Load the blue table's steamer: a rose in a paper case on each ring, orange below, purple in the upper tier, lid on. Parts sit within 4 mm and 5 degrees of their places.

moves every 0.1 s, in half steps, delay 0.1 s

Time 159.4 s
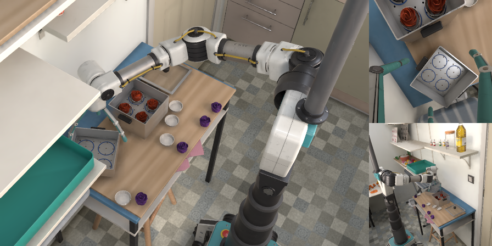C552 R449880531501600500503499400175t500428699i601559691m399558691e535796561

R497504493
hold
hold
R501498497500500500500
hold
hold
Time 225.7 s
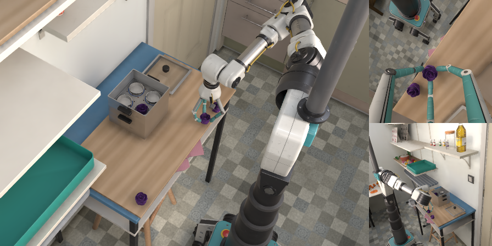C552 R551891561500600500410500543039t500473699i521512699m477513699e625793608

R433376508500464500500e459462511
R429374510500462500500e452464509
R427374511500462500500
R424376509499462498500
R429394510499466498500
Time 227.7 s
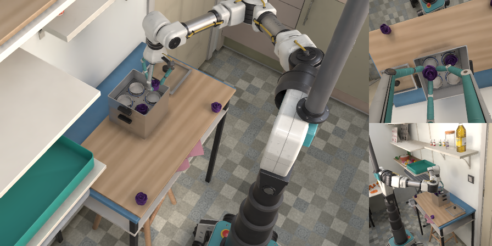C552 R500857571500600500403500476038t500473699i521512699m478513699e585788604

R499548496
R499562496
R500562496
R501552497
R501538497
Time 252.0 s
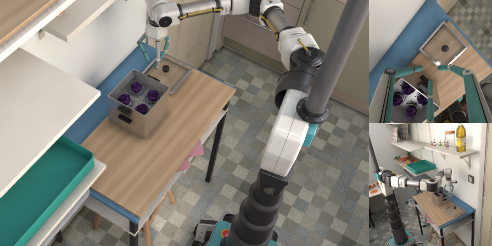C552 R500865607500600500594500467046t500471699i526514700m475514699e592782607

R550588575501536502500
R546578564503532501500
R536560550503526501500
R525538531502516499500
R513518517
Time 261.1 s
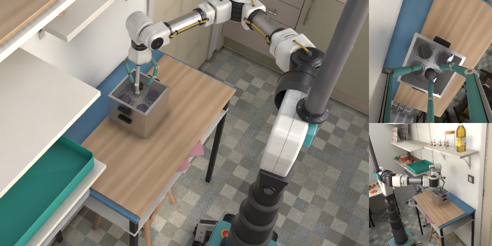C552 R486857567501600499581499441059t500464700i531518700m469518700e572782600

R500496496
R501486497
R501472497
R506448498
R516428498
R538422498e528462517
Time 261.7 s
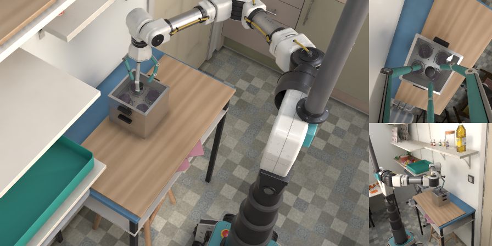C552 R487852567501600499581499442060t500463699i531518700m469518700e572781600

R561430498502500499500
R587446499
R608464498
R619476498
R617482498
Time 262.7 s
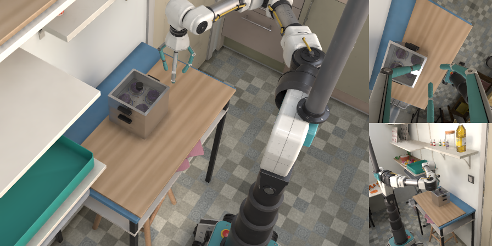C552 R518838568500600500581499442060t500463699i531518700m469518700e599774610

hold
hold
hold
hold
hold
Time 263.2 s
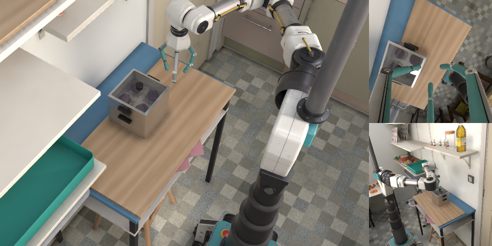C552 R519838568501600499581499442060t500463699i531518700m469518700e599774610

hold
hold
hold
hold
hold
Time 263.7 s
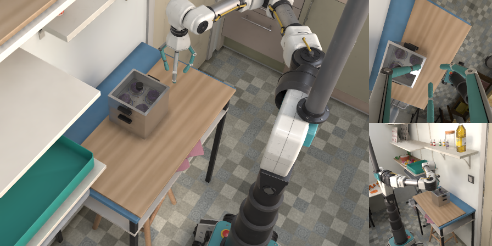C552 R519838568501600499581499442060t500463699i531518700m469518700e599774610

done
